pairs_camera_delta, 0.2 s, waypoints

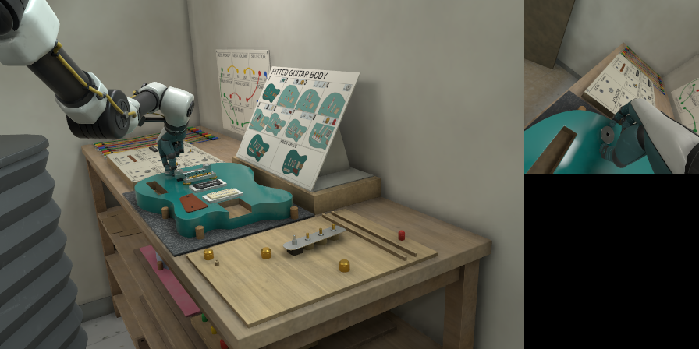R -262 -15 1340, 7 95 30, -48 -23 85, 21, tips 15 22 124, 15 72 125, 7 45 63, -10 42 56, -22 42 52. Base. Camera 1272, -7 -95 -30

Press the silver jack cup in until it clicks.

position x=+0 y=-1 z=-1 grip=+1 thumb thumb_x=+0 thumb_y=-1 thumb_z=+0 index index_x=-1 index_y=+0 index_z=+0 middle middle_x=+0 middle_y=-1 middle_z=+5 ring ring_x=+0 ring_y=-2 ring_z=+6 little little_x=+1 little_y=-2 little_z=+4 | base forward=+0 left=+0 turn_left=+0.0
